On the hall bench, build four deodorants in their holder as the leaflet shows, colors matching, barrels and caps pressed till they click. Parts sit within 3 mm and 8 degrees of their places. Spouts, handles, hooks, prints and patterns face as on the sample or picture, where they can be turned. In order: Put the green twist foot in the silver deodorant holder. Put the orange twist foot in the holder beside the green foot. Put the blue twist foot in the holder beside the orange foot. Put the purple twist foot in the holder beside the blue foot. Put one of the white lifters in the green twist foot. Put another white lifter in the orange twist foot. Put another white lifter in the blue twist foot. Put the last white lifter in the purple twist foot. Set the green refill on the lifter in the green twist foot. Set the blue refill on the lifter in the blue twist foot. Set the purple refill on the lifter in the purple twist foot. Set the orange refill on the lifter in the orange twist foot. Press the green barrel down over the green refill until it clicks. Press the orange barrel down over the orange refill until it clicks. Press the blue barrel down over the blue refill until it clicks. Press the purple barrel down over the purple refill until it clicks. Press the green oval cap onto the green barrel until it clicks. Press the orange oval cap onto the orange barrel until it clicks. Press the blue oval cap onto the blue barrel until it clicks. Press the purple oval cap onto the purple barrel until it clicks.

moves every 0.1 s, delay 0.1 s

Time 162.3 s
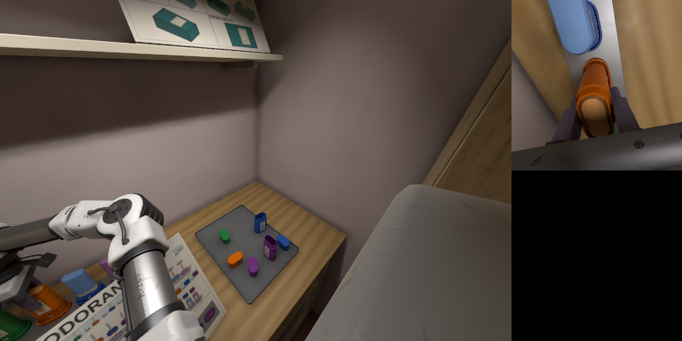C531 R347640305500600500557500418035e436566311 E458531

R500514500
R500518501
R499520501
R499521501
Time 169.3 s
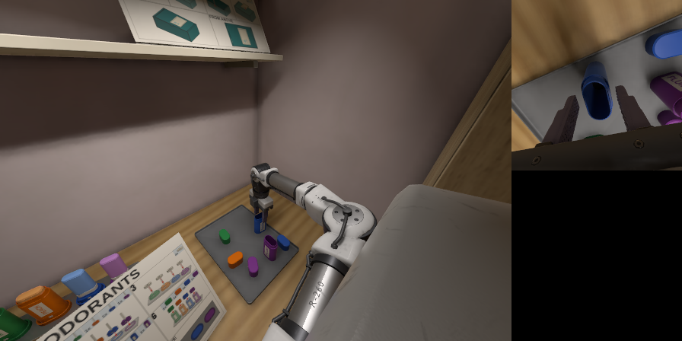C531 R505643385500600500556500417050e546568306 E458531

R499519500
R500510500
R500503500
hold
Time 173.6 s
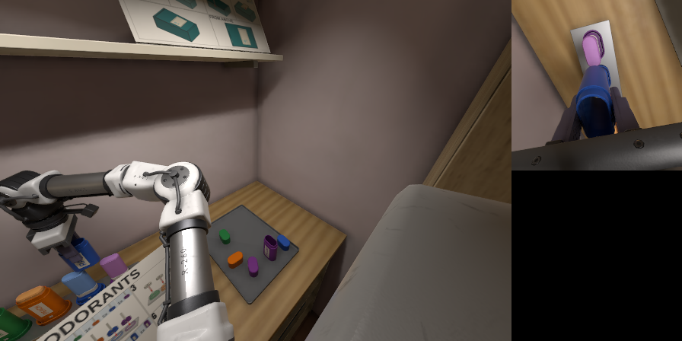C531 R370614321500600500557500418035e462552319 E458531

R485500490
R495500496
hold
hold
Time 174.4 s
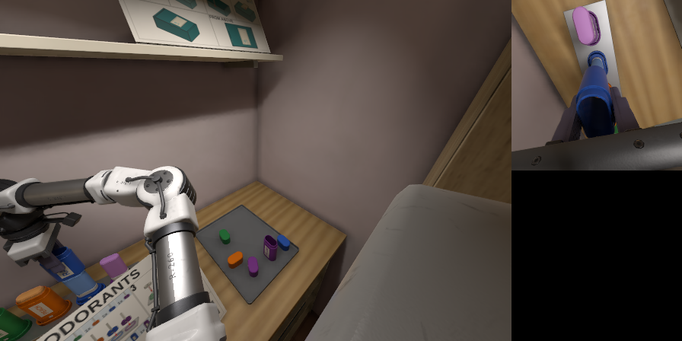C531 R365617317500600500557500418035e455554317 E458531

R500523500
R500533500
R500540500
R500539500
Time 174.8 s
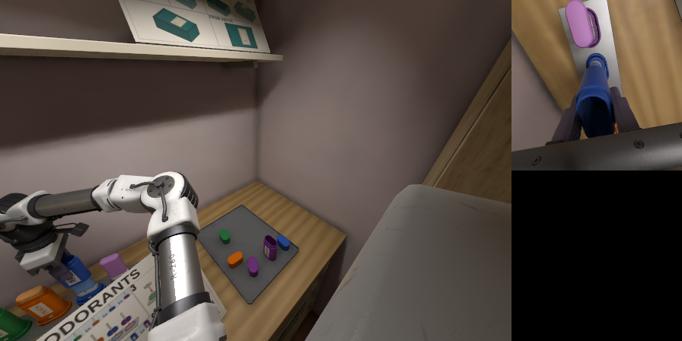C531 R365628317500600500557500418035e455558319 E458531

R500531500
R500520500
R500515500
R500513500
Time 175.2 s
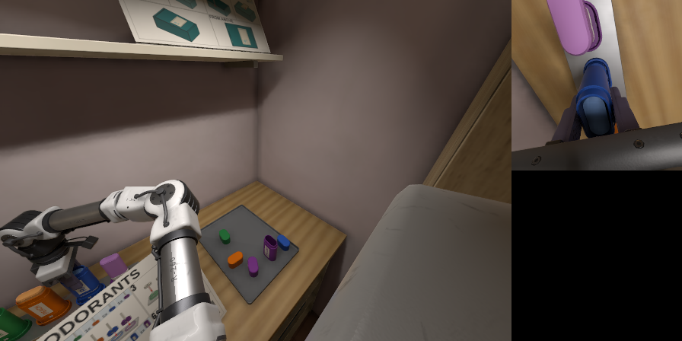C531 R365639317500600500557500418035e454564320 E458531

R500513500
R500515500
R500518501
R500520501
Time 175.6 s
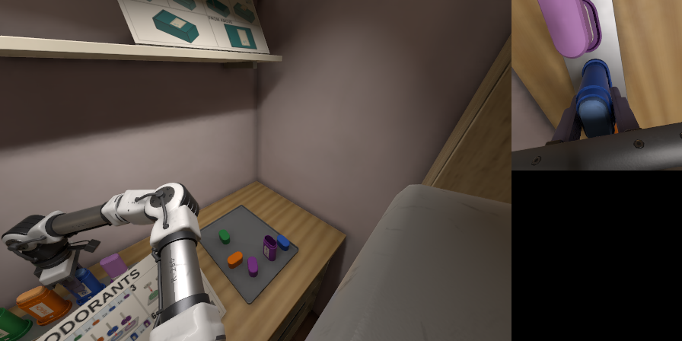C531 R365642317500600500557500418035e452566320 E458531

R500521501
R500524502
hold
hold
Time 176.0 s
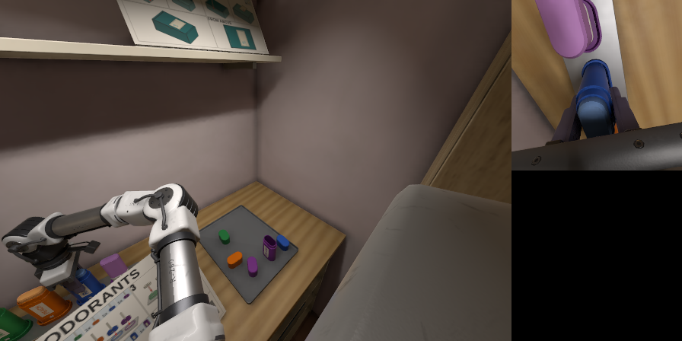C531 R364643317500600500557500418035e451567321 E458531

R500512502
R500502501
R500500501
hold
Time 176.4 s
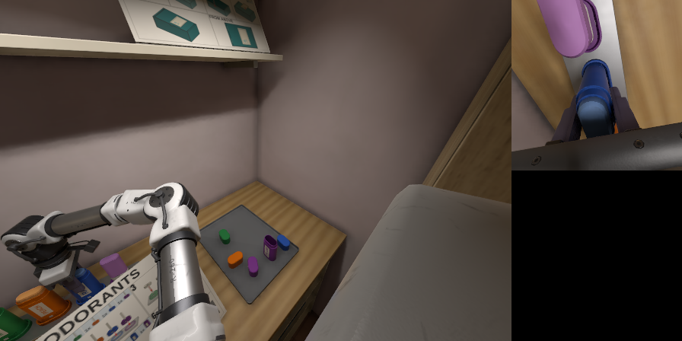C531 R365642317501600500557499418035e453566320 E458531

hold
R500500501501500500515
hold
hold
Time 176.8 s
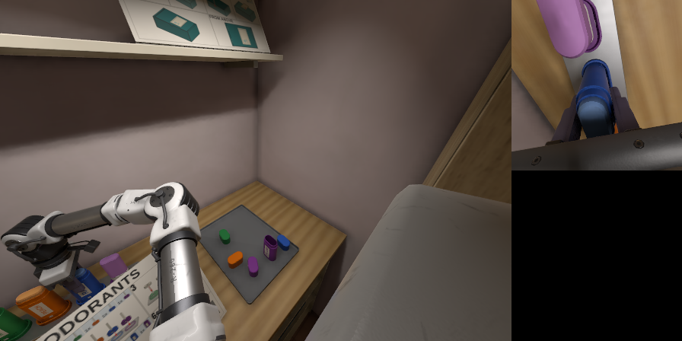C531 R365642317500600500557500418035e453566320 E458531

hold
hold
hold
R500493500
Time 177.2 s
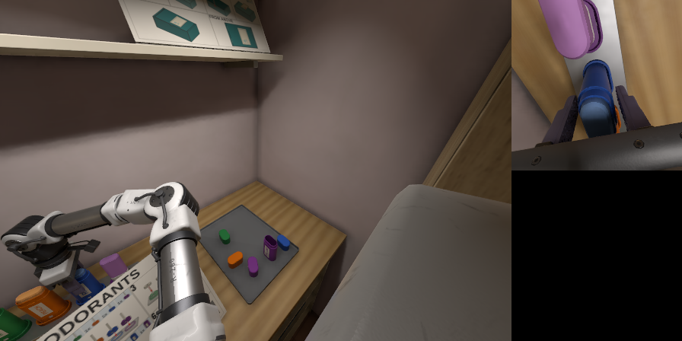C531 R365642317500600500557500418050e453565320 E458531

R500480500
R501469501
R503462502
R512467510499497500500
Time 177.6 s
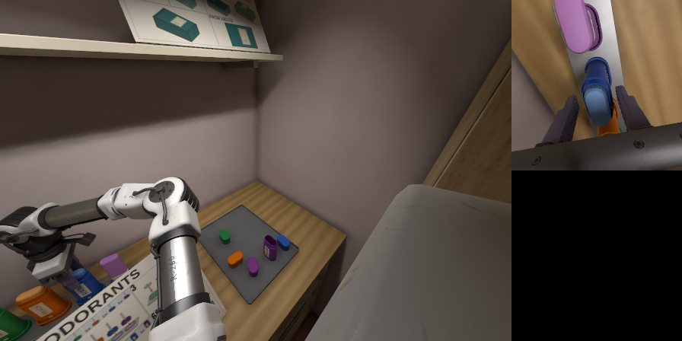C531 R366633317500600500557500418050e454562319 E458531

R526478524499494500500
R540490536500490500500e540498512
R547496541500487500500
R551500541500484500500
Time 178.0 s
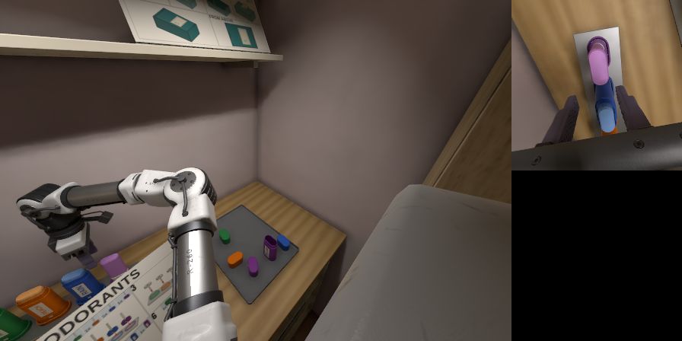C531 R378625328500600500565500424050e464557322 E458531

R554500540500482500500
R556500538500480500500
R558501535500479499500
R559501532500478499500
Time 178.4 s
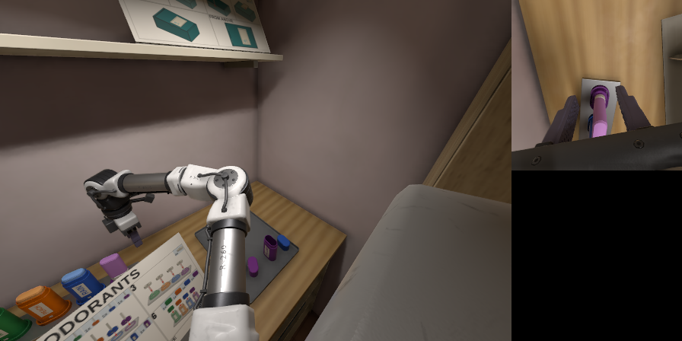C531 R400625344499600500583500444050e485558325 E458531

R560500529500477500500
R562500525500477500500
R564501521501476500500
R564501517501476499500
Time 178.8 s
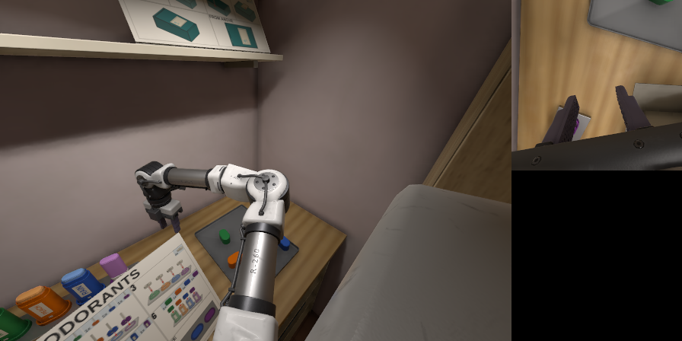C531 R426625355499600500597500474050e507559323 E458531

R565500514500476499500e550507483
R566500511500476499500
R567501507500476500500
R567501503500477500500
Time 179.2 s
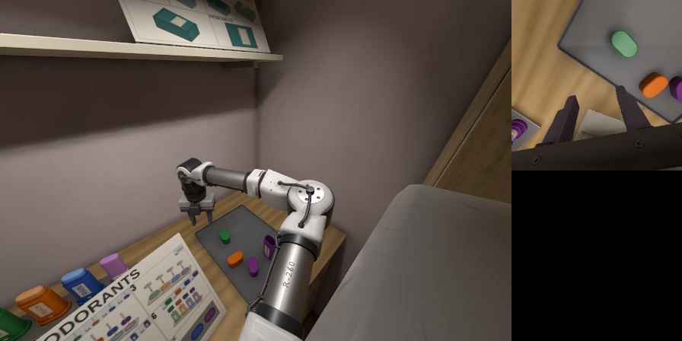C531 R453625361500600500600500508050e528562316 E458531

R567500499500478499500
R567500496500479499500
R567500492500480499500
R567500490500481500500
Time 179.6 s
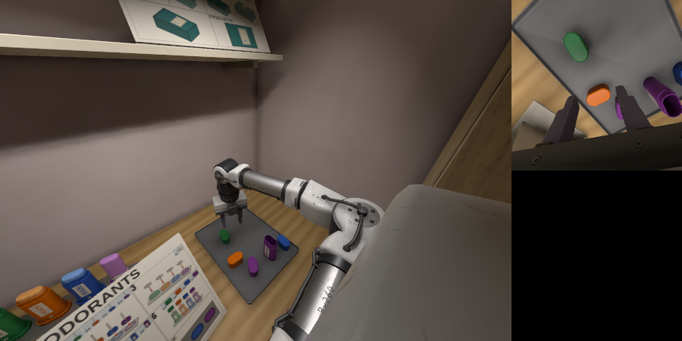C531 R481625360500600500592500539050e547563303 E458531

R565500487500483500500
R560504486499485500500
R551511487499488499500
R535519491500492499500
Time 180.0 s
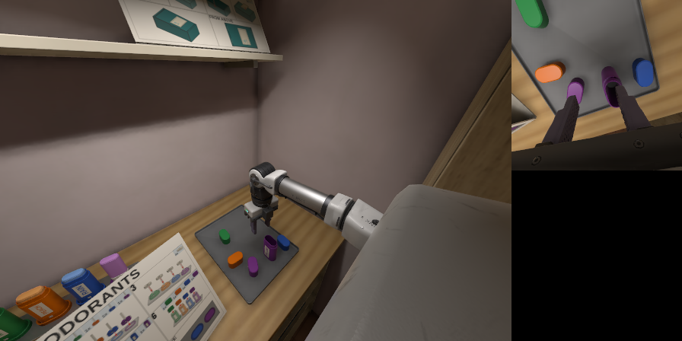C531 R507626355499600500581501559050e562565286 E458531

R516525496
R504522499500499500500
R500512500
hold
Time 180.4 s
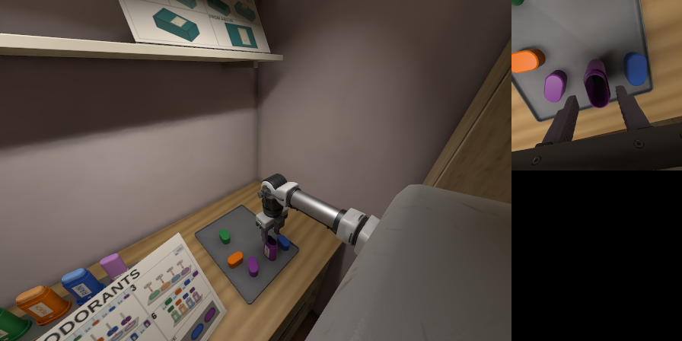C531 R514635353500600500577500563050e567570280 E458531

hold
hold
hold
R500510500500499500500
R500521500
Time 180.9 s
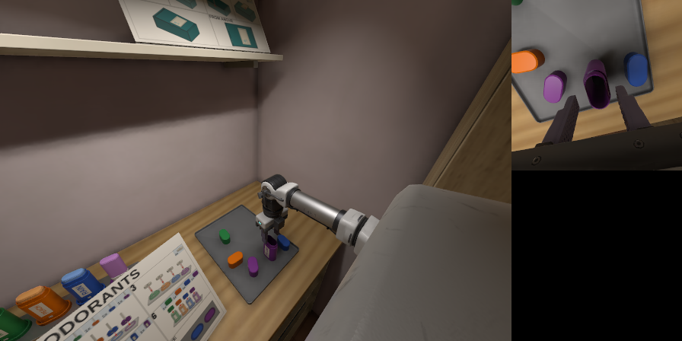C531 R514635353500600500577500563050e567570280 E458531

R500529500500499500500e501518502
R500530500500499500500
R500526500
R500518500
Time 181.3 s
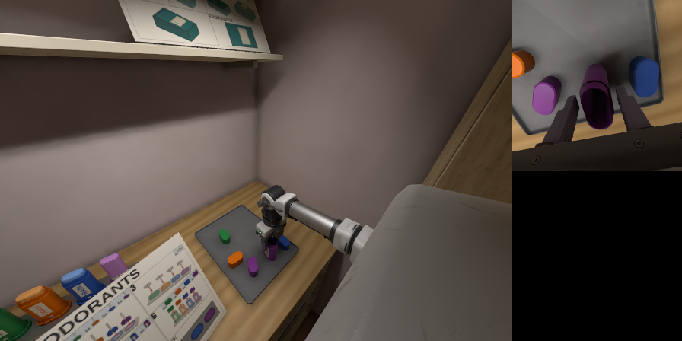C531 R513647353499600500576500565050e567576281 E458531

R501509500
hold
hold
hold
R500500500500500500475
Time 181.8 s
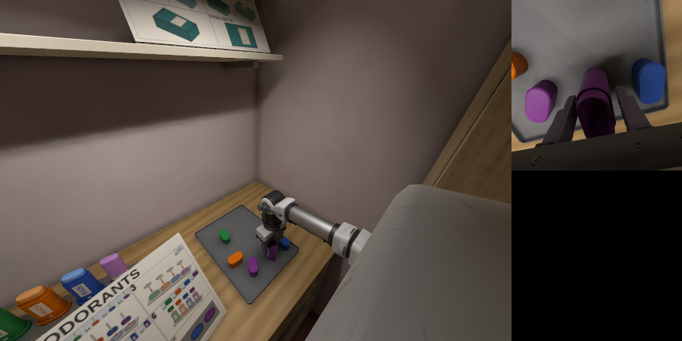C531 R514650353500600500576500565050e567579282 E458531

hold
hold
hold
hold
hold
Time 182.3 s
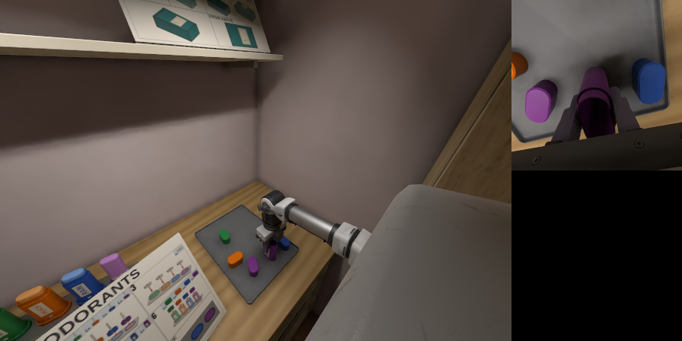C531 R514650353500600500576500565035e567579282 E458531

R500493500
R500481500
R499464500500498500500
R497449500500495500500
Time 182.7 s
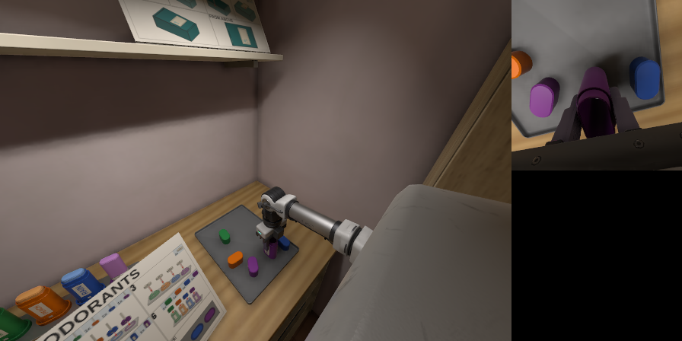C531 R514645353499600500576500565035e567577281 E458531

R493440501500491500500
R487439502500488500500
R479449504499488500500
R470465506499488500500
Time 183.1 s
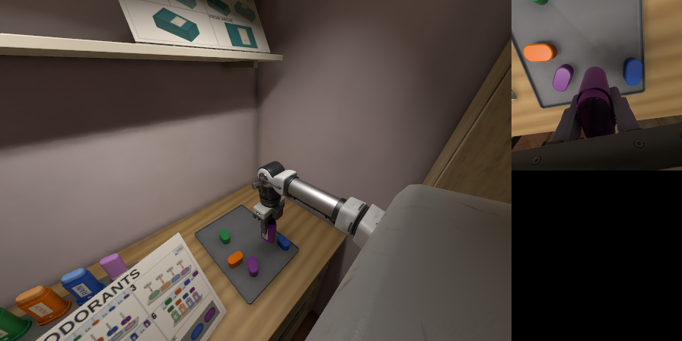C531 R510621354500600500567500575035e565565281 E458531

R459481508500487500500
R448493509500485500500
R439499509500482500500
R436501508500481500500
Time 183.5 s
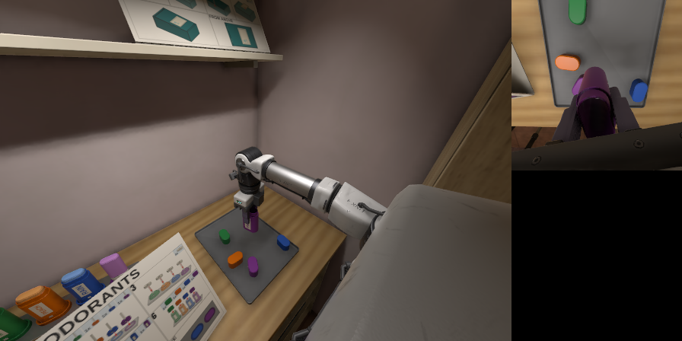C531 R492614357500600499550501586034e557561292 E458531

R435500506501480500500
R435500504501479500500
R435500502500478501500
R435500499500478501500
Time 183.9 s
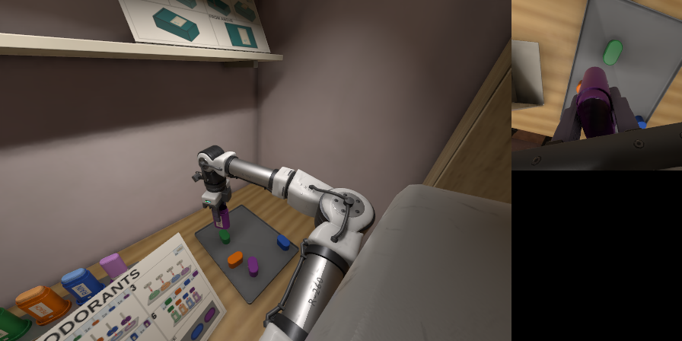C531 R465614359501600500522500597034e541560308 E458531

R435500496500479500500
R435500493501479500500
R436500490501479501500
R437500486500480501500
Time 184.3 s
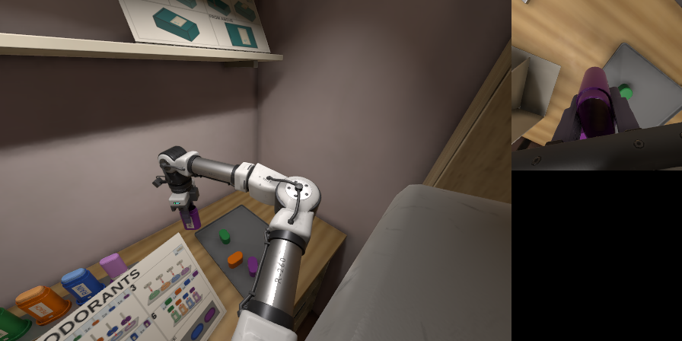C531 R438614357500600500491500600034e521561319 E458531

R438499483500481500500
R439499478500481500500
R441500474500482500500
R443501469500484501500
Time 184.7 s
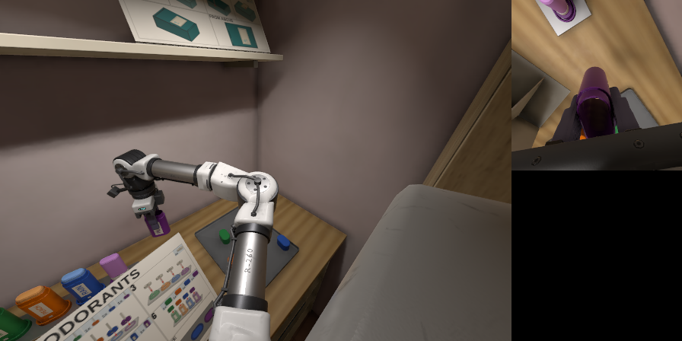C531 R412614350500600500464501593034e500562325 E458531

R446501466500486501500
R449502462500487500500
R457502465500490500500
R468501472500494501500
